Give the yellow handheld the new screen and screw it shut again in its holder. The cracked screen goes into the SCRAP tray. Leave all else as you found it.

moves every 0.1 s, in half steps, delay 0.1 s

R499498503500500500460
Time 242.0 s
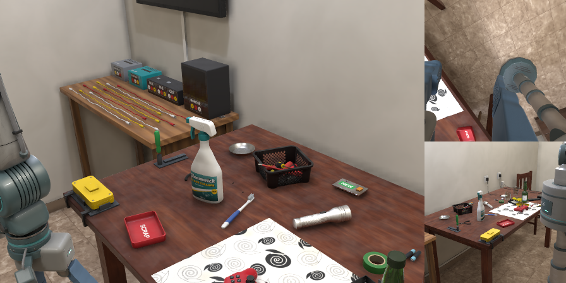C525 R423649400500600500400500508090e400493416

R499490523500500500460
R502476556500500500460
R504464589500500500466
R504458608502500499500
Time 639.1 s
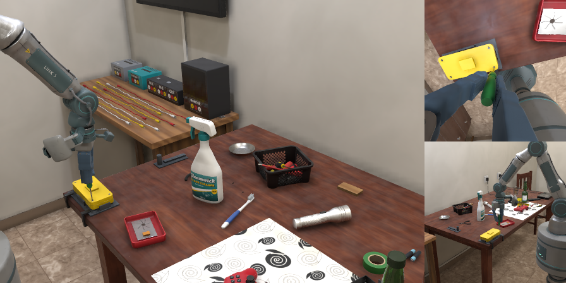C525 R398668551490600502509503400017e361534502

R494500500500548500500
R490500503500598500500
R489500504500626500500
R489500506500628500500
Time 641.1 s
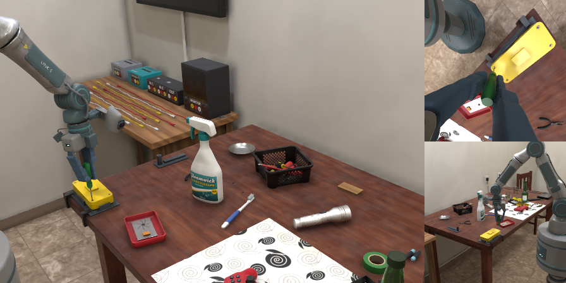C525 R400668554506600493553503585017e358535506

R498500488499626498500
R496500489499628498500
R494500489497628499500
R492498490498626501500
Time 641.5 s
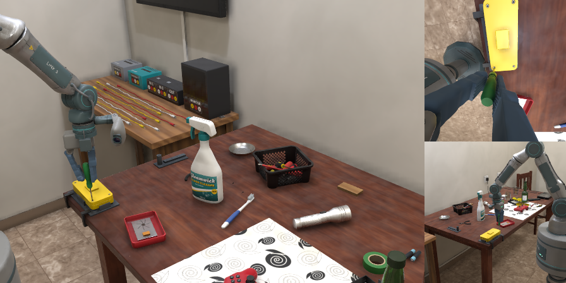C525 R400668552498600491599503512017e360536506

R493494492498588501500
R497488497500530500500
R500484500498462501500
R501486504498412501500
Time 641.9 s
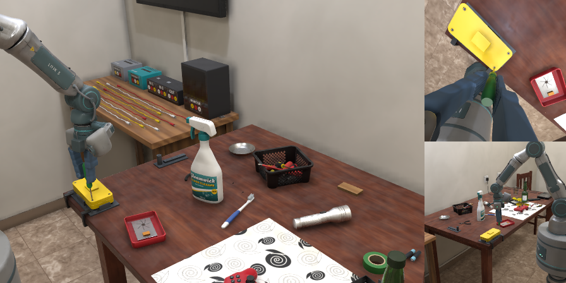C525 R400668551493600494589503454017e361535504

R502492508500384500500
R501494508502378499500
R498494507502378499500
R496494508502378499500
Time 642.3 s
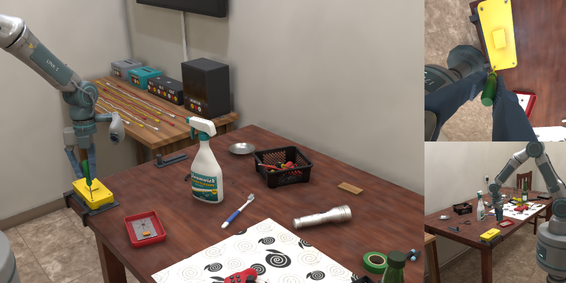C525 R400666553499599490597503524017e360535505

R496494508502376499500
R493492504502376499500
R490494503502376499500
R490496503503376501500
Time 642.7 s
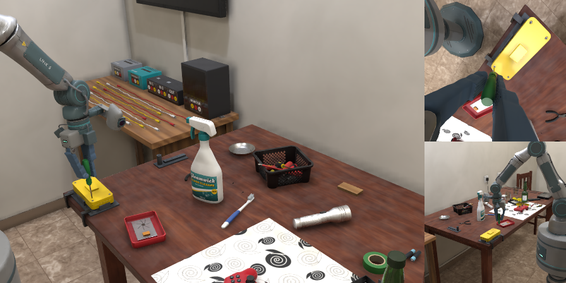C525 R400665554507599493545503589017e356534504

R490498501501376502500
R489496499500378500500
R489496497502378499500
R490496495501380502500
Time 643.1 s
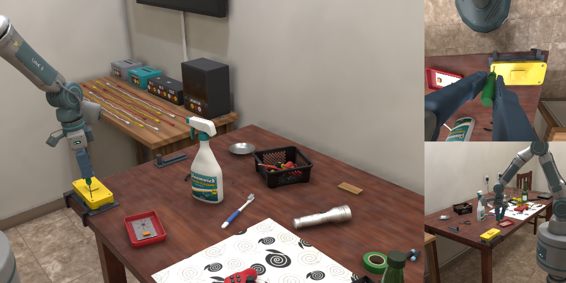C525 R398665555510599501460503592017e354532501

R493498492500380500500
R493498492500382500500
R493498492500382500500
R495496491500382500500
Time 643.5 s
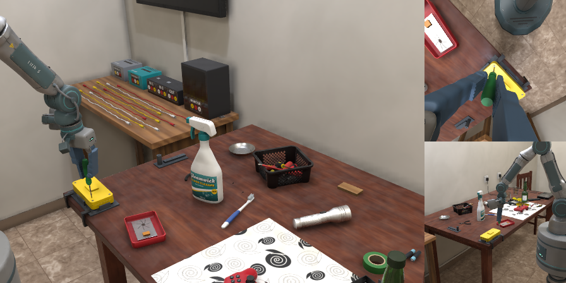C525 R397665554506599509405503532017e354531498

R497498490500380500500
R499498490498378501500
R501498489498376501500
R503498489500374500500
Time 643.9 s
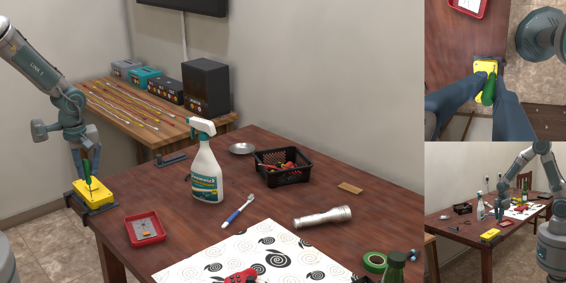C525 R396665552498599510413503451017e356531497

R503496491500374500500
R504496494499376498500
R505498496499394498500
R503498497500438500500
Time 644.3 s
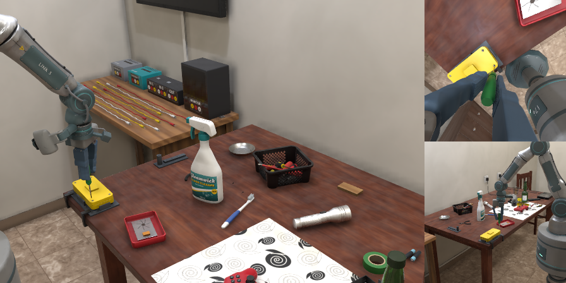C525 R397665551491599504482503402017e359532499

hold
hold
hold
R497498499502500499500
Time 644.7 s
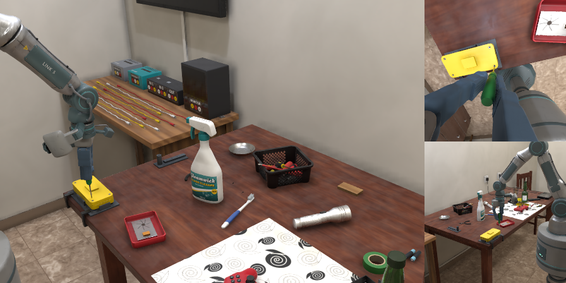C525 R398665551490599502510502400017e360533500

hold
hold
hold
R497498499500498500500
R497500499
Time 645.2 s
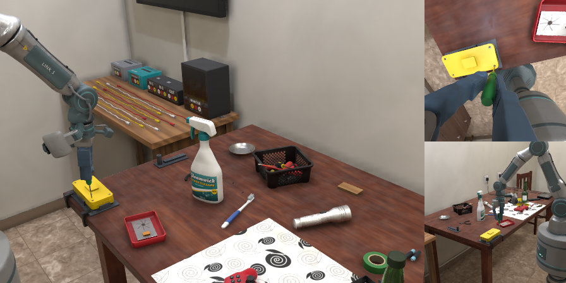C525 R398665551490599502510503401017e360533500

R499506498
R499512498
R499512498
R497506499
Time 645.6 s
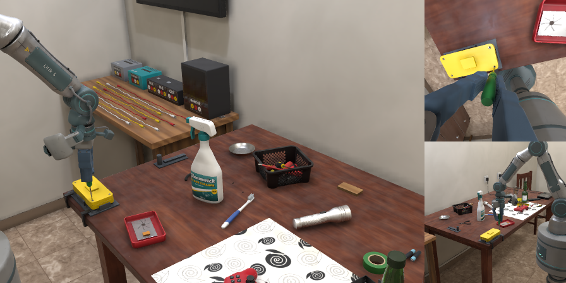C525 R398667551490599502511503401017e360534501

R497504499501500497500
R497502499
hold
hold
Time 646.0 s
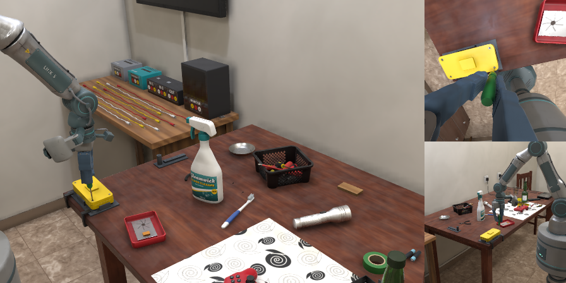C525 R398668551491600502511503401017e361534501

R494500500500550500500
R490500503500598500500
R489500504500624500500
R492500507501626502500
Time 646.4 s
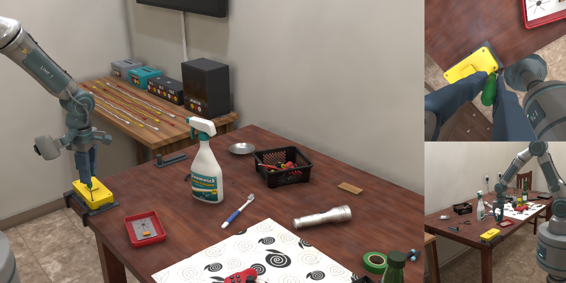C525 R397668551493600506468503405017e360533501

R494500506501626502500
R496500508501624502500
R498500507502622499500
R499500509502622499500
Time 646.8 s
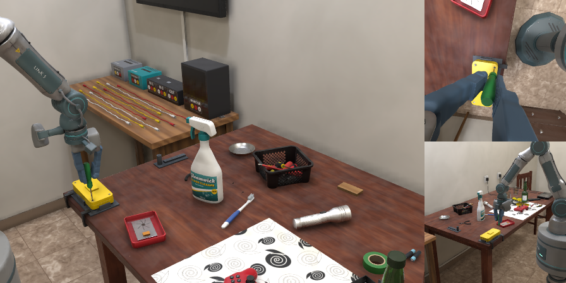C525 R397668553500600509407503464017e357532499

R501500508502620499500
R502500508502620499500
R506500504502620499500
R506500504502620499500
